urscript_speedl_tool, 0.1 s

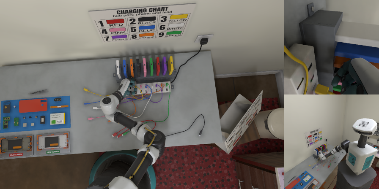R -40 1204 254, 82 57 10, -8 -6 99, 11, tips 19 30 107, 17 66 109, 7 45 63, -10 43 56, -22 42 51. Base. Camera 2091, -1 99 17, 100 1 0

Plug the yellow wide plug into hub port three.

speedl(in_tool([0.007, 0.004, -0.002, -0.01, -0.07, 0.04]), a=5)
rq_move(225)
set_thumb([0.000, 0.000, 0.000])
set_index([0.000, 0.000, 0.000])
set_middle([0.000, 0.000, 0.000])
set_ring([0.000, 0.000, 0.000])
set_little([0.000, 0.000, 0.000])
set_base([0.000, 0.000, 0.00])
